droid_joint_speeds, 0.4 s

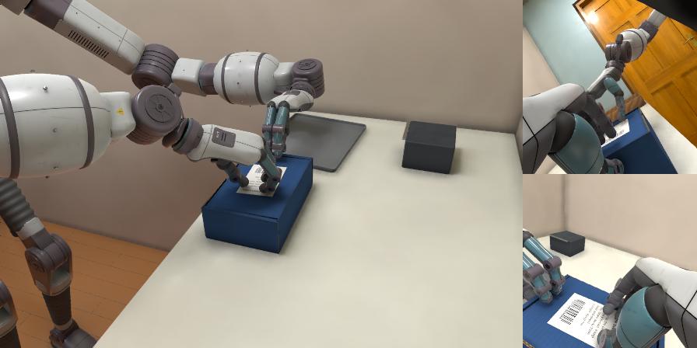R joints 97 16 -99 86 42 -36 78, 768 228 900, -2 40 -92, 92 36 14, 24, tips 22 36 153, 30 80 155, 5 80 154. L joints 49 35 -2 63 110 -90 -86, 732 371 886, 16 -64 -75, -18 72 -67, 34, tips 21 -30 153, 30 -85 155, 6 -85 155. Torso joints 496. Base. Camera 1195 -364 1370, -48 70 -53, 84 54 -5

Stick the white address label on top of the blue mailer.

[-0.04, -0.18, 0.04, -0.08, -0.07, -0.10, 0.08, 0.79, 0.000, 0.000, 0.000, 0.000, 0.000, 0.000, 0.002, -0.003, 0.000, -0.01, 0.00, 0.00, 0.01, 0.00, 0.00, 0.00, 0.71, 0.000, 0.000, 0.000, 0.000, 0.000, 0.000, 0.000, 0.000, 0.000, 0.001, 0.000, 0.000, 0.000]
